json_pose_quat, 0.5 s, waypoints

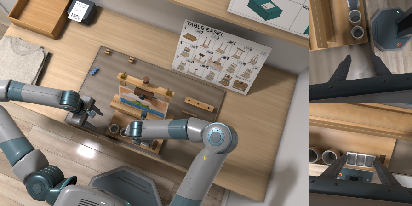R 411 19 54, 2 1 -100, 7 -100 0, 89. L 394 250 92, 2 -26 -97, -100 -7 0, 62. Camera 235 -135 1455, 25 12 -96, 43 -90 0
{"right": {"position": [0.411, 0.019, 0.054], "rotation": [0.003, -0.999, -0.037, -0.011], "gripper": 0.089}, "left": {"position": [0.394, 0.250, 0.092], "rotation": [0.090, 0.725, -0.677, 0.095], "gripper": 0.062}}

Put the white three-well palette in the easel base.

{"right": {"position": [0.411, 0.020, 0.050], "rotation": [0.001, -0.999, -0.036, -0.004], "gripper": 0.079}, "left": {"rotation": [0.090, 0.725, -0.677, 0.096]}}
